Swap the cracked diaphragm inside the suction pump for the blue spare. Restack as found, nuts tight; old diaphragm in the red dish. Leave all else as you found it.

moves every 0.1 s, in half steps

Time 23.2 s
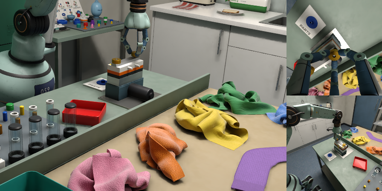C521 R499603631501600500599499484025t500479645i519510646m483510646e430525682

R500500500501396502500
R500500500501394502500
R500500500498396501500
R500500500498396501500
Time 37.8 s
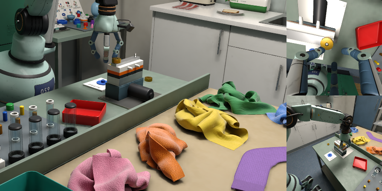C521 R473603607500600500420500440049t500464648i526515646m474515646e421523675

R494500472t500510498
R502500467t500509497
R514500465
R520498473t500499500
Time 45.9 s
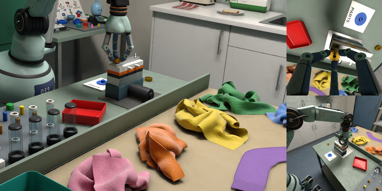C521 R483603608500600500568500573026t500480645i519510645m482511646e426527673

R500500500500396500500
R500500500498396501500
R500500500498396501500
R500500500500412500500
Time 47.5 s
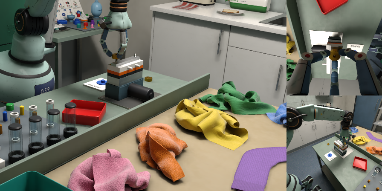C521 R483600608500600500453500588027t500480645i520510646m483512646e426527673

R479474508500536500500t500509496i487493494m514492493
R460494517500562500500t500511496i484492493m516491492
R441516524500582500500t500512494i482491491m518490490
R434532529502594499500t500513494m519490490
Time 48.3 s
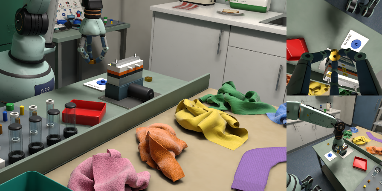C521 R458610618501600500572500569026t500480645i519511646m482511646e413515685

R443556526502600499500
R445558523500600500500
R448560522500600500500
R454564520500600500500
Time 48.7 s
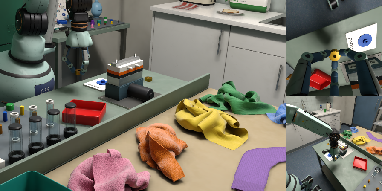C521 R446623623501600500600499500026t500480645i519511646m482511646e410513688

R459570516500598500500
R470564511502586499500
R484554508502570499500
R493542505500542500500
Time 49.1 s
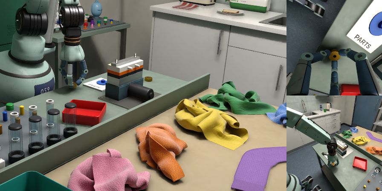C521 R441636626500600500585500447026t500480645i519511646m482511646e411515684

R498526501500514500500
R498512501
R500504500
hold
hold
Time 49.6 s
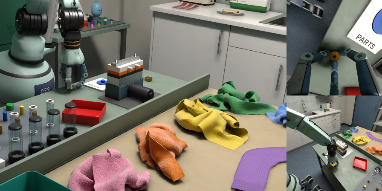C521 R441639626500600500581500442026t500480645i519511645m482511646e412516682

R500500500500500500500
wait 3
R500500500
hold
hold
Ri482492491m519490489
Rt500509496i487494494m514493493
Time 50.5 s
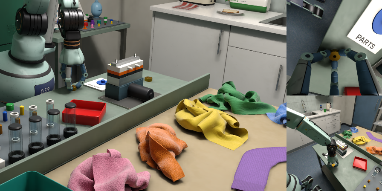C521 R440639626501600500581500442026t500480645i519511645m482511646e412516683

R502502499t500503499i496498499m504498499
Rt500499500i501500500m499501500
R500504500t500497500i503501500m497502500
R500500500t500496500i503501500
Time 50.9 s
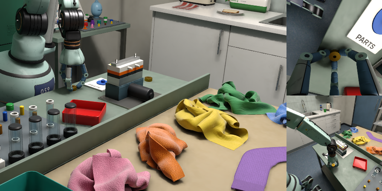C521 R441639626500600500581500442031t500478645i521512646m480513646e412516682

R500488500
R500476500m498501500
R500472500t500498500i501501500m498501500
R502476499t500497501i502501501m498501501
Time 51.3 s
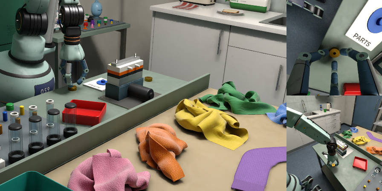C521 R441634626501600500581499442036t500475645i523513646m478514646e411515685

R502486499m498500501
Ri501501501
Rm499500500
R500500500
hold
Rt500499500
hold
R500502500
hold
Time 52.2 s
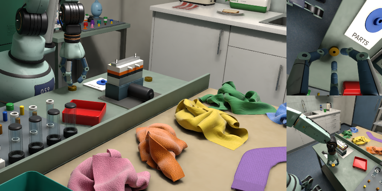C521 R441633626500600500581500442040t500472646i524514647m476514647e411514685

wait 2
Rt500497502i503502501m497502501
Rt500483505i515509504m485509504
Rt500464505i532519504m468518504
Rt500456500i541524500m459523500
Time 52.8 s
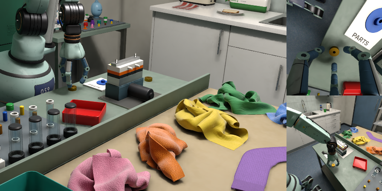C521 R441633626500600500581500442071t500456651i537521651m463522651e411514685

Rt500462495i534520496m466519496
hold
hold
hold
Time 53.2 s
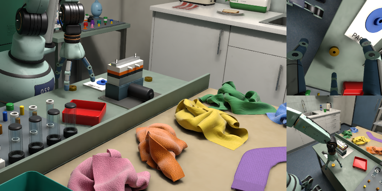C521 R441633626500600500581500442142t500418647i570541647m430540647e411514685

Ri501500499m499501499
Rt500501500i500499499m501500499
R508486499t500514500i490494500m510495500
R520466497499500503500t500513500i490494500m510494500
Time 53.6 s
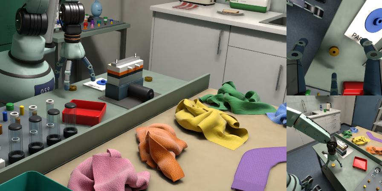C521 R441633626500600500581500442142t500418647i570540647m430540647e411514686

R538446494t500511500i490495500m510494500
R555436494t500506499i491495499m509495499
R566434492t500505500i491495500m510495500
R573436490t500505500i491494500m510494500
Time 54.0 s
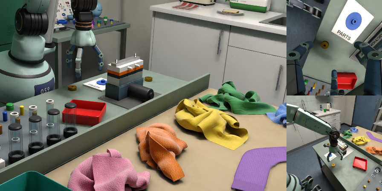C521 R453619624499600499581500442113t500434647i555532647m445532647e411514688

R575440489t500506500i490494500m511494500
R579442487t500507500i490494500m510494500
R581446489t500508500i490495500m510494500
R583452488t500508500i490494497m510494496
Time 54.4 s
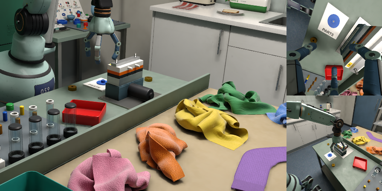C521 R467608622499600500581501442093t500441647i545526647m456526647e417517685

R587462486t500509500i490494494m510494493
R589472488t500509500i490494490m511494488
R579484489t500509500i495497494m505497494
R559498493t500512493i496498494m504498494
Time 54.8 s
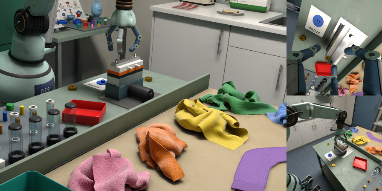C521 R486600620499600500581501442065t500451647i532519639m469518638e426524679

R537504495t500512490i496498495m502499497
Rt500511488m502499497
Rt500507497i496498498m504498498
Rt500504502i492496496m508495496
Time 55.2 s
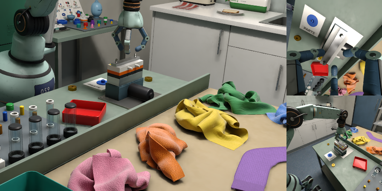C521 R493600619499600500581501442049t500467636i528516634m472516634e429527677

Rt500499502i500500499m500500499
Rt500500496i502501500
hold
Rt500501496
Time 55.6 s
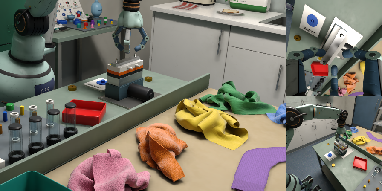C521 R493600619499600500581500442047t500467636i526515633m474515632e429527677

hold
R499510498m499500501
R499522496
R499532496502500499500
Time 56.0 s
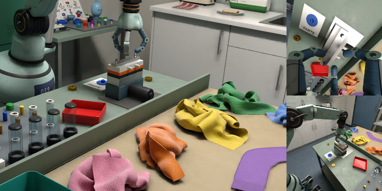C521 R492603618499600500581500442049t500468633i528516633m472516633e429527677

R499538498
R500538500
R501532502t500500499i499500499m501500499
R500520500t500511499i490494499m511494499
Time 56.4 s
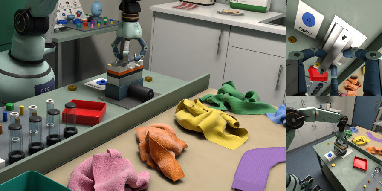C521 R492610618499600500581501442048t500468633i528516633m472516633e430528676

R500508500
Ri490494500m510494500
Rt500501500i501500500m499500500
Rt500502498i500499498m500499498
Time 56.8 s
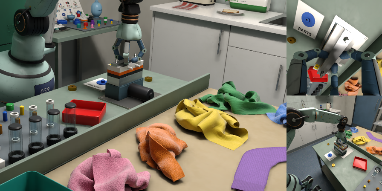C521 R492611618499600500581501442031t500475633i519512633m481512633e430529676

Rt500504497i498498496m502498496
hold
Rt500506498i497496498m503497498
hold
R502498499
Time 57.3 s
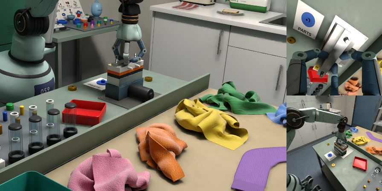C521 R492611618499600500581501442030t500476632i519512631m481512631e431529676

R500494500
R500488500m501497499
R500480500
R500476500
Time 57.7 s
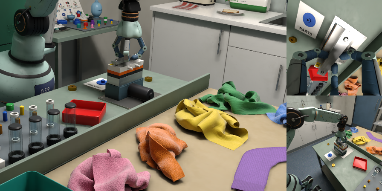C521 R492609618500600500581500442029t500476632i518512631m482512631e430528676

R500476500
R500476500
R498476501
R510476509t500506497i499496499m500496499
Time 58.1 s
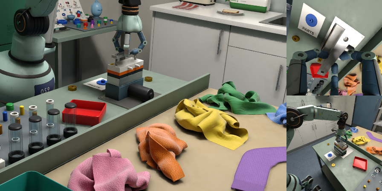C521 R492604618500600500581500442029t500476632i518512631m482512631e429527677

R527476522
R549482539
R570490555
R582502563
